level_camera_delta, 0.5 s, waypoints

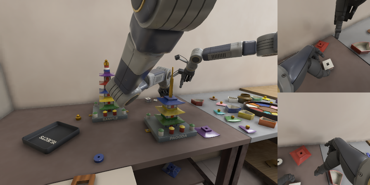R 298 212 905, -24 97 9, 31 -1 95, 69, tips 15 -12 123, 15 101 125, 6 43 74, -10 40 66, -22 39 60. L 209 283 797, 41 91 5, 11 1 -99, 33, tips 15 -13 124, 15 -80 125, 6 -43 74, -10 -40 66, -22 -39 59. Camera 334, 0 29 96, 100 -1 0

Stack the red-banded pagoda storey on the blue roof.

R500500499500500500501t500500500i500504498m500500500r500500499l500500500 L510532500499499501489t500492500i500509500m500500500r500501500l500500500
